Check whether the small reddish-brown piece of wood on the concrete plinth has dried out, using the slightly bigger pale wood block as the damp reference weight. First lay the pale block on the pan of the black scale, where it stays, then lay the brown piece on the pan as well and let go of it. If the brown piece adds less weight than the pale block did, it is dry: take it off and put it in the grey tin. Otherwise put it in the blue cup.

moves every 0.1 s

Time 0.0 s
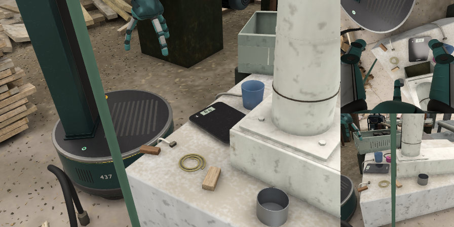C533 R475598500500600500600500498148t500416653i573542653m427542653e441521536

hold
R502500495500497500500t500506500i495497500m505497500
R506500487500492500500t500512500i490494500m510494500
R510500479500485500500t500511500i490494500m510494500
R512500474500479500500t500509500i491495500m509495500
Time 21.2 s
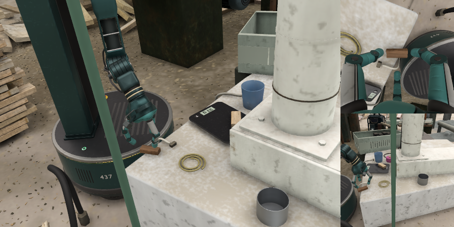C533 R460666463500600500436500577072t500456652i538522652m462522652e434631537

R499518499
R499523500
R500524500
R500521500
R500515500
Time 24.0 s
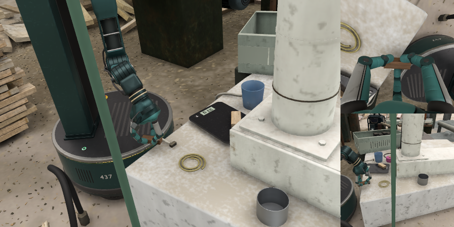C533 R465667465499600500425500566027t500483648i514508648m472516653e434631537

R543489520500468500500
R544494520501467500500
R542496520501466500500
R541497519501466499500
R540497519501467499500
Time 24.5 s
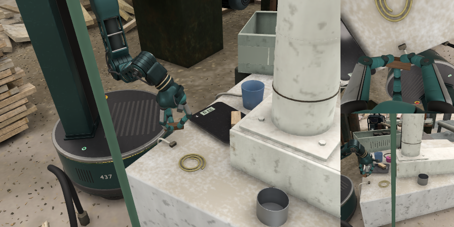C533 R486663475499600499401499512027t500483648i514508648m472516653e439630531

R540496518501467499500
R540496518501467499500
R541496519501466499500
R543496520500467500500
R545495521500467500500
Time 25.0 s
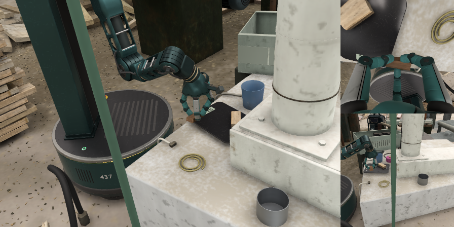C533 R508661485500600499412499453027t500483648i514508648m472516653e450627523

R542501520501470499500
R535512517501475499500
R523521511501483500500
R511523505500491500500
R503520501500497499500
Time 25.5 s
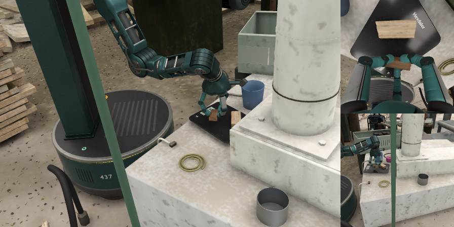C533 R524668493499600500436499423027t500483648i514508648m472516653e462623519

R499515500
R499509499
hold
hold
hold
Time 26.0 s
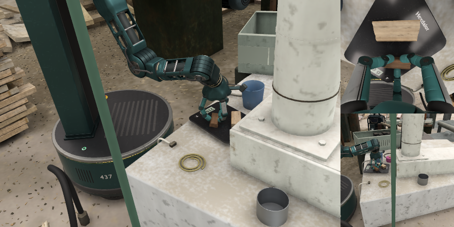C533 R524672492500600500437500423027t500483648i514508648m472516653e461623520

Rt500500499i496498498m519489492
Rt500492502i505503501m510494496
Rt500482504i515509504m499501499
Rt500480505i519511505m494503500
Rt500482504i518510504m492505501
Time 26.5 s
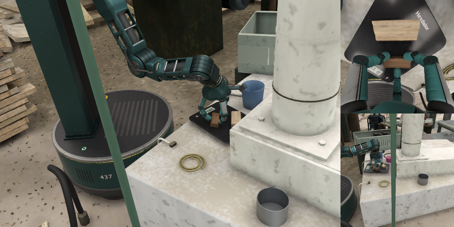C533 R523672492500600500436500423040t500472651i522513650m473516652e461623520

Rt500491501i509505501
R500500500t500498500i503502500m498501500
hold
R500495500i499499500
R500487500t500501500
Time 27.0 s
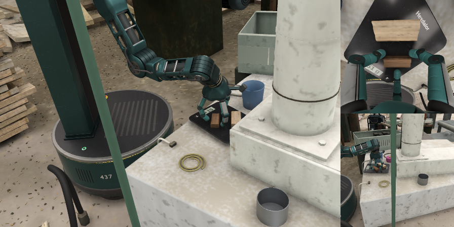C533 R523672492500600500436500423062t500461653i534520653m467519652e461623520

R501482500496502499500
R501484501490505499500
R500488502483509499500
R499490503477512498500
R499491505473513497500
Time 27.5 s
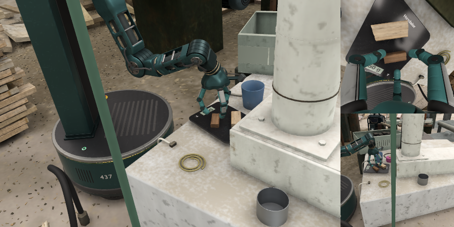C533 R524664492501597478428485433060t500461653i533519653m467519652e457626527

R499493506471514497500
R499494507472514498500
R499496508472514498500
R498497508474513497500
R498499508477511498500
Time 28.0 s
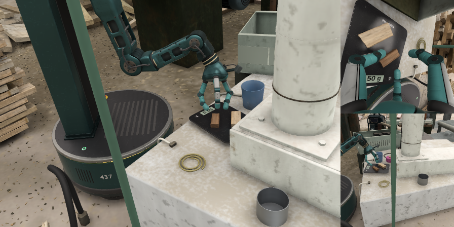C533 R523661495494575434413463466060t500461653i533519653m467519652e449629539

R498500507481509498500
R499501506485506498500
R499501504490504499500
R499500502494503500500
R500500501
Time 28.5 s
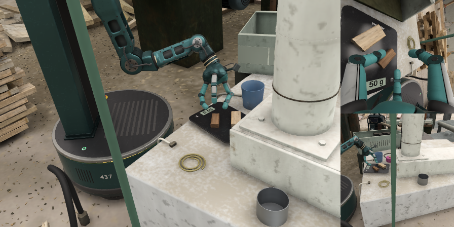C533 R522661497488558420410460484060t500461653i533519653m467519652e448629542

hold
hold
hold
R499507500500501500500t500505500i496498500m504498500
R499515500500502500500
R499519501500502500500t500502499i498499499m502499499
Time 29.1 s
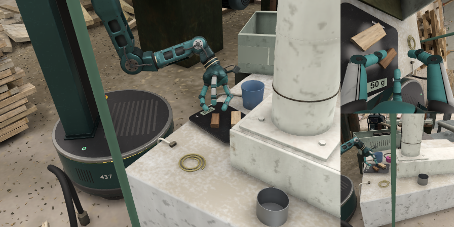C533 R522664497486557419410459487054t500465653i531518653m469518652e448629542

R500519501t500507498i491495497m508495498
R500516500t500503499i497498499m502499499
R500512500t500508499i491495498m508495498
R500506500t500497501i503502501m498501501
hold
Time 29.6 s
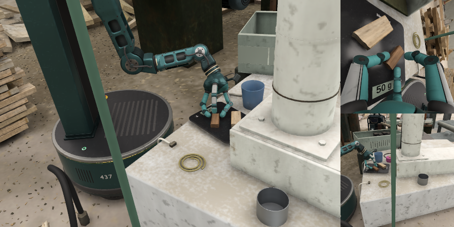C533 R522671498485557419409459488040t500471651i524514651m475514651e448629542

Ri505503502
hold
Rt500502500i499499500m501499500
R500501500t500508500i493496500m507496500
R500501501t500511500i490494500m509495500
R500501501t500511500i490494500m509495500
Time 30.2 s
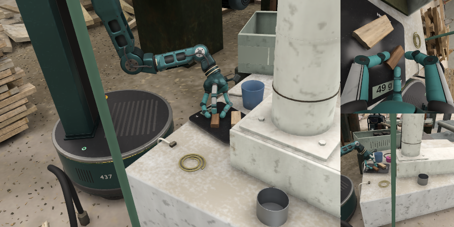C533 R522671498485557419409459488037t500473652i523513652m477513652e448629542

R501501501t500503499i495497498m504498499
R501501501t500507496i491495495m511494495
R500501501t500513493i487492491m518490490
R500501501t500514494i487493493
Rt500515494i491495495m518489491
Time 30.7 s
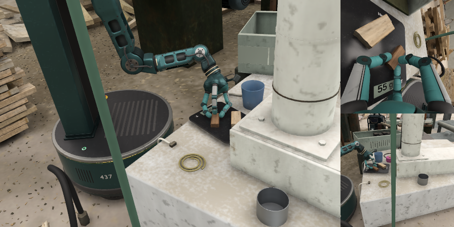C533 R522672498485557419409459488021t500476651i508504645m480512651e448629542

Ri496498499
hold
Ri500500501
hold
R500499500
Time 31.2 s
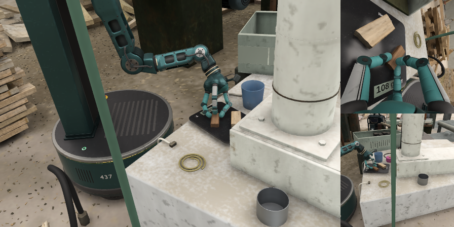C533 R522672498485557419409459488018t500477652i504502644m480512652e448629542

R500491500
R500480499500501499500
R500467497502503495500
R499459492504504492500
R497455479506506489500
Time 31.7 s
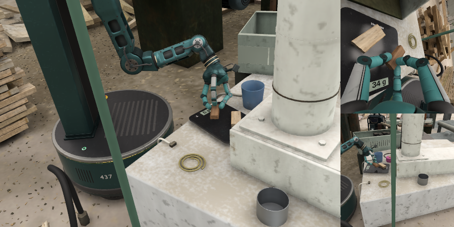C533 R522662498486560421407464489018t500477652i504502645m479512652e448629541

R496454464508508487500
R497457452509510484500
R499462445510511483500
R501465442510511481500
R503466441511511480500
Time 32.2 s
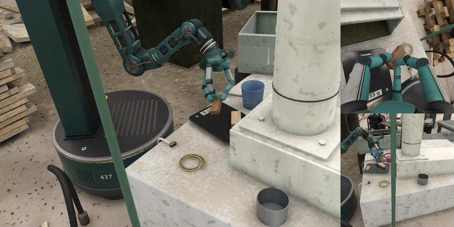C533 R521638473494576436400495503018t500477652i504502645m479512652e454627533

R506467442511511480500
R509468442511512480500
R512470442511512479500
R514470442512512479500
R517472443512512479500
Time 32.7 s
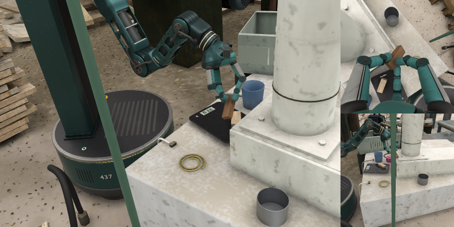C533 R527622443513587453408528527018t500477652i504502645m479512652e465618510

R520473443511512479500
R522474444510511480500
R523475444510510481500
R522477445509509483500
R520481448508509485500
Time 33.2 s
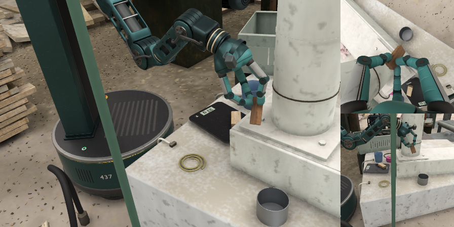C533 R538609413535587466429549551018t500477652i504502645m479512652e471600488

R516489454506507488500
R511497462504505491500
R507501472502503494500
R505501482501502497500
R504501492500501499500
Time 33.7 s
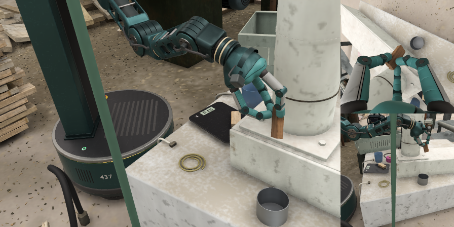C533 R543605395545584470441554560018t500477652i504502645m479512652e473584477

R502501498
hold
hold
hold
hold
R500502501
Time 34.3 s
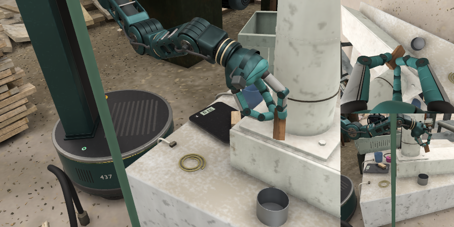C533 R544606394545584469442554561018t500477652i504502645m479512652e473584477

R500506500e500507501
R500512500e500513500
R500518500e500519500
R500522500e500522501
R500527500e499525501
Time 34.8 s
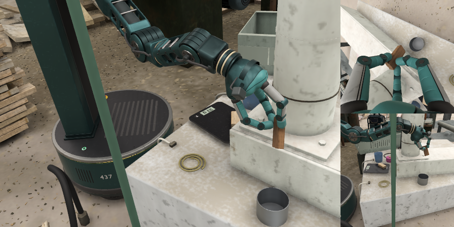C533 R544613394545584469442554561018t500477652i504502645m479512652e473591477

R500528500e499525501
R500525500e499524501
R500521500e500523500
R500522500e500523500
R500523500e500523500
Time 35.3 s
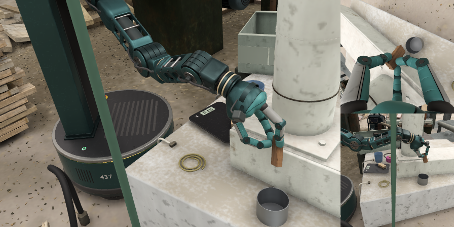C533 R544627394545584469442554561018t500477652i504502645m479512652e473603477

R500522500e500523500
R500522500e500523500
R500522500e500523500
R500523500e500523500
R500523500e500523500
